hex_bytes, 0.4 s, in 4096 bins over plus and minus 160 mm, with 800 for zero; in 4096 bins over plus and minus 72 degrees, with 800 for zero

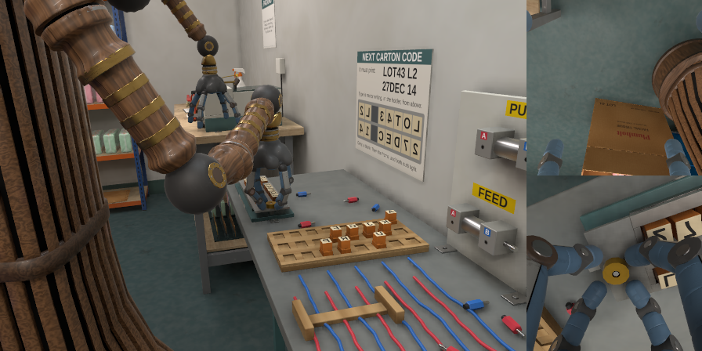R 2 402 1049, 0 100 0, 80 0 61, 40, tips 0 -30 178, 30 -1 178, 2 30 178, -28 2 178. L -213 248 1605, 0 100 0, 93 0 -37, 195, tips 0 110 179, 110 0 179, 0 -110 179, -110 0 179. Base. Camera 1271, -1 30 96, 100 5 0

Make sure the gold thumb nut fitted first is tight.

8097EF6B9800800800A9D80076D7FB8898078067E487A8077837F0801800800800800800800000800800800800800800800800800800800800800800800
